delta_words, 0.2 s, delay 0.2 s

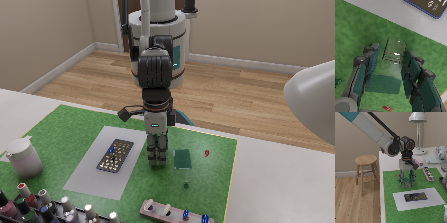R -35 518 515, 0 100 0, 6 0 100, 47. Camera 545, -1 59 81, 100 2 0

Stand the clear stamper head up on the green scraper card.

R left 2 up 3 tipaway 1 tipleft 6 open 1
